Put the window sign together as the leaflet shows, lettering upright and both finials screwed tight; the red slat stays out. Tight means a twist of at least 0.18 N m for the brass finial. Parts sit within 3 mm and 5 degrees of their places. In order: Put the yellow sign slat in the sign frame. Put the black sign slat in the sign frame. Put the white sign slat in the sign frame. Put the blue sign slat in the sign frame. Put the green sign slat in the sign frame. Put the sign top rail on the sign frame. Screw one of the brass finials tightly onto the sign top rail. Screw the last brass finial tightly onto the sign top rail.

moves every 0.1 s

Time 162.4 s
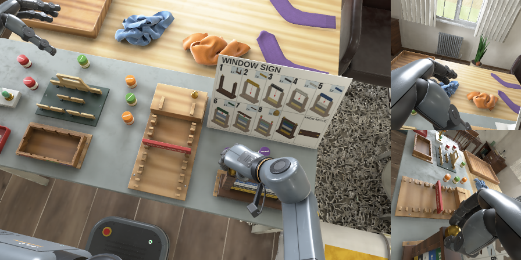C570 R527695296500600501427500568021t518527624i525564625m506564625r486543556e529609206 L418637365574567509513498401096t517513622i529394623m506393625r482393621e316653310

R501501500499455500500t500498500i500502500m500503500
R500500500499449500500t500493499i501508499m500508499r500499503
R500500500499448500500t499495499i501507499r500498506
R500500501499448500500t499497500m500505500r500498508
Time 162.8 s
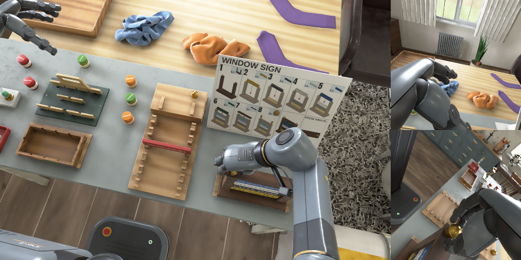C570 R527696296500600501400500503032t517522623i526571624m506571624r487542559e535615221 L419637365574567509514498401096t517513622i529394623m506393625r482393621e316653310

R500500501499448500500i500501500
R500499501499448499500r500499505e502509536
R500499501499447499500r500500503
R500499501499447499500
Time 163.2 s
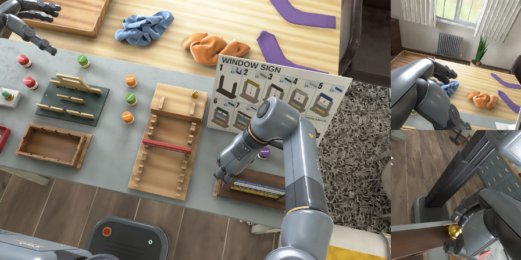C570 R527696296500600501427501432034t517522624i526572624m506573625r487540566e536620235 L419637365574567509514498401096t517513622i529394623m506393625r482393621e316653310

R499500500498448499500
R499499501499448499500
R500499501499448499500
R500499501500447499500
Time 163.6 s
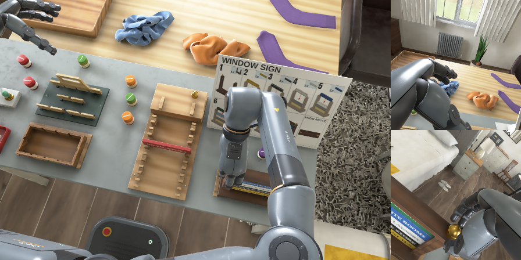C570 R527696296500600500495500400034t517522624i526572624m506572625r487540567e535620242 L419637365574567509513498401096t517513622i529394623m506393625r482393621e316653310

R499500500500447499500e499492497
R499500500500448499500
R499500500500448499500
R499499500500448500500
